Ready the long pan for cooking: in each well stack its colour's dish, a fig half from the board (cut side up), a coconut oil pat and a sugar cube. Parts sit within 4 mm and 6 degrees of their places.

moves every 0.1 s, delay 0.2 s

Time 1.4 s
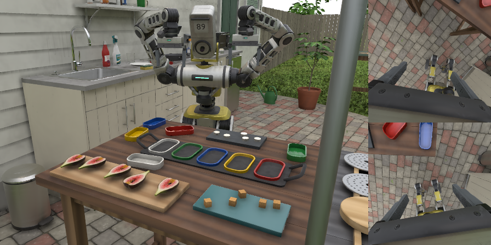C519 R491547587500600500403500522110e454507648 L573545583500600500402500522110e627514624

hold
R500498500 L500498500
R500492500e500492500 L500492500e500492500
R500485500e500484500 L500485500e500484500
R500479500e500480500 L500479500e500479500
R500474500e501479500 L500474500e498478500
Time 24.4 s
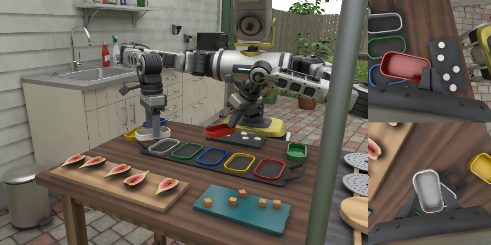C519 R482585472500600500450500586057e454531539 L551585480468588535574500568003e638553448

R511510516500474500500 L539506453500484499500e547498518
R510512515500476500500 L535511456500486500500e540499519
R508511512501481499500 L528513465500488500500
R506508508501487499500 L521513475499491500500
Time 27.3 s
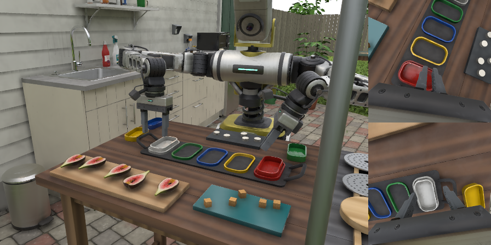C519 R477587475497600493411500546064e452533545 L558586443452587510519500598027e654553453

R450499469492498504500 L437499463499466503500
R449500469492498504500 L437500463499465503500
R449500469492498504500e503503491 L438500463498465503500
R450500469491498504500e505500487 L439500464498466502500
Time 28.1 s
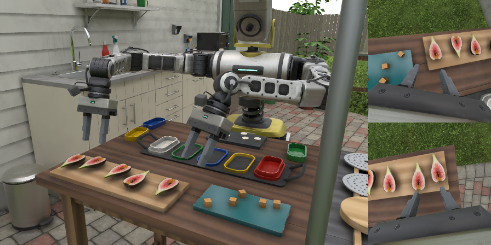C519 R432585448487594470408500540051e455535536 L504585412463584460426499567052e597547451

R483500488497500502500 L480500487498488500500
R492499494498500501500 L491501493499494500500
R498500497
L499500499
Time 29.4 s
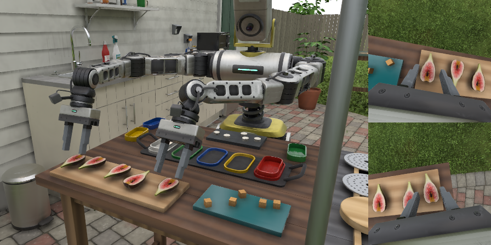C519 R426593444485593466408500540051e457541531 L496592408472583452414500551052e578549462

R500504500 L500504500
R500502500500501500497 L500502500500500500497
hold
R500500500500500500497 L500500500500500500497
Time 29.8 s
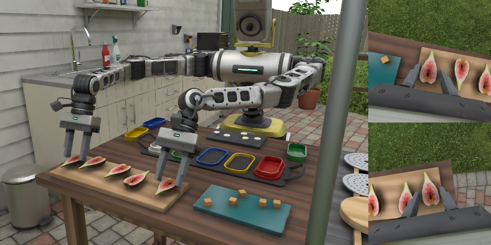C519 R426596444485593466408500540045e457542531 L496595407472583451413500550046e577550463

hold
R500500500500500500497 L500500500500500500497
hold
hold
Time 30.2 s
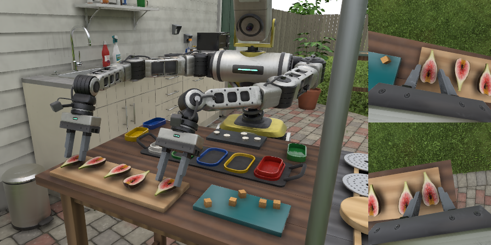C519 R426596443485593466409500541042e457542531 L496595407472583451413500550042e577550463

R500500500500500500497 L500500500500500500497
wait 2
R500494500 L500494501
R502487501 L502487501
R508480506 L510480504e516488487
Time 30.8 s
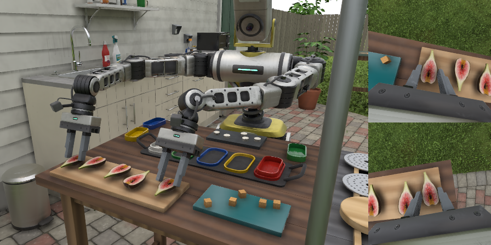C519 R426596444485593466409500541040e457542531 L496595407472583451413500550040e578550463

R516477511 L519476508e529489480
R527480517500501500500 L531480514e541495476
R535486522 L539485518e548497476
R542491526500501500500e490493529 L548491522501499500500e553498478
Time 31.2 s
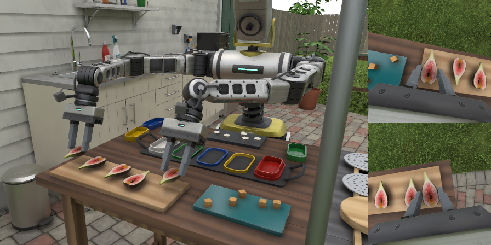C519 R431587447485593466409500541040e454537538 L502586410472583451414500550040e589546455

R548497530500502500500e492493528 L555497526
R551499533 L559499528500499500500
R552500533501502499500 L560501528
R552501533501502499500 L560501528501499499500
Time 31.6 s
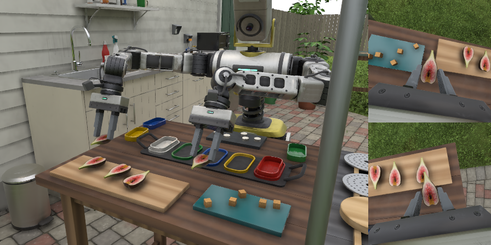C519 R453584461483592466410500543040e450534551 L527583422472582451413500549040e614546447

R553501533500502500500 L560501528
R550503532 L557504527501499500500
R547508529501501499500e500497500 L554508525e550502512
R540511524501501499500 L545511521500499500500e542500513
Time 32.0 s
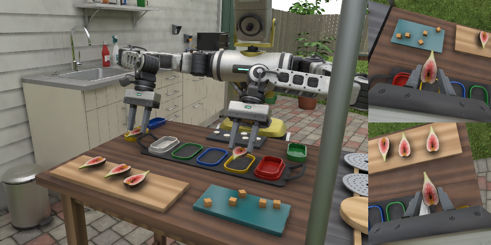C519 R473584474482592466411500546040e449534556 L550583433473583451413500549040e639548448

R530510519 L534512516e533502512
R518508512501501499500 L521509510501499499500e519503508
R509504505 L510505505
R503502501500500500500 L503502501
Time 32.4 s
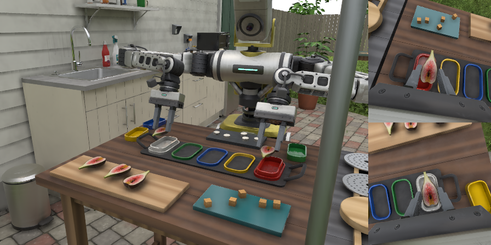C519 R490588484482593467412500547040e449534554 L569588441473583451412500547040e654549453

hold
R500500500
hold
hold
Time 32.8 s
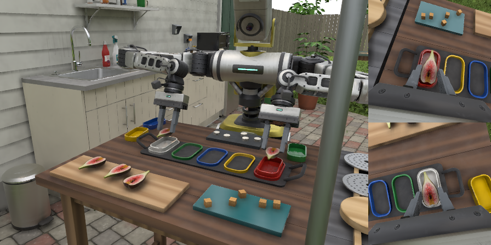C519 R490589484482593467412500547040e450534554 L570588442474583451412500547040e654549453

R500506500 L500506500
R500512500 L500512500
R500515500 L500514500
R501514500 L500513500
R500510500 L500510500
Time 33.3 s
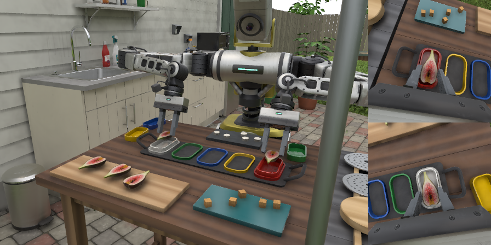C519 R490593484482593467412500547040e449536553 L570593442474583451412500547040e654551454

R500506500 L500506500
L500503500
R500501500500500500503 L500502500500500500503
hold
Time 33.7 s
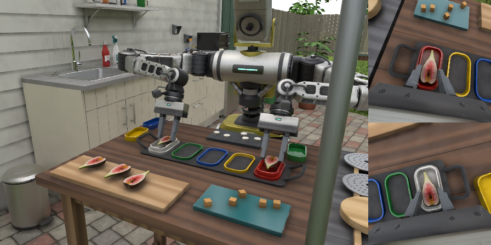C519 R490596484482593467412500547040e449537553 L570596442474583451412500547040e655553454

R500500500500500500506 L500500500500500500504
hold
R500499500 L500499500
R500494500 L500495500
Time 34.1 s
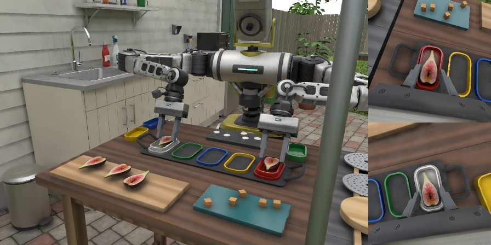C519 R490596484482593467412500547047e449537553 L570596442474583451412500547047e655553454

R502489501500499500500 L502489500
R511484503502498499500 L507482501503501499500
R522482507504496498500 L513477502506501497500
R539486512507493497500 L523473504510502494500
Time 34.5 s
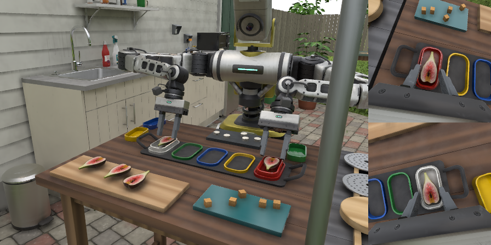C519 R494591485484593468411500545047e450536552 L572590442474585453412500548047e656550454

R553493516510490496497e513486463 L532472506514503491500
R563498519512489496500e520485452 L538473506517503490500
R567500521513488495500 L541476507518504490500
R565502521513488495500 L541483508518504490500
